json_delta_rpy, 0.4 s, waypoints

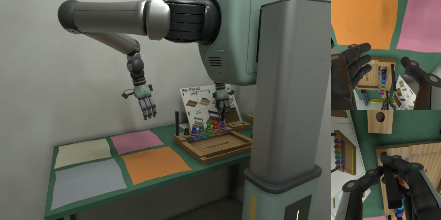R 488 -277 128, -11 -3 -99, -99 1 11, 9, tips 0 -12 144, 23 0 144, 0 15 147, -23 -3 144. L 445 225 214, 0 -17 -98, 100 -2 0, 54, tips 0 37 145, 23 -35 147, 0 -35 146, -23 -35 146. Base. Camera -478 554 490, 88 -41 -26, -43 -90 -3

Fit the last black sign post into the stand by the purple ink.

{"right": {"position": {"x": -0.5, "y": -0.4, "z": -6.8}, "grip": 0.00, "thumb": {"thumb_x": 0.0, "thumb_y": 7.3, "thumb_z": -2.9}, "index": {"index_x": 0.0, "index_y": 0.7, "index_z": 0.0}, "middle": {"middle_x": 0.0, "middle_y": -14.8, "middle_z": -6.0}, "ring": {"ring_x": 0.0, "ring_y": -0.1, "ring_z": 0.0}}, "left": {"position": {"x": 0.0, "y": 0.1, "z": 0.0}, "grip": 0.42, "thumb": {"thumb_x": 0.0, "thumb_y": -0.4, "thumb_z": 0.0}, "index": {"index_x": 0.0, "index_y": 0.1, "index_z": -0.3}, "middle": {"middle_x": 0.0, "middle_y": 0.4, "middle_z": 0.0}, "ring": {"ring_x": 0.0, "ring_y": 0.1, "ring_z": 0.1}}, "base": {"forward": -0.1, "left": 0.1, "turn_left": 0.0}}
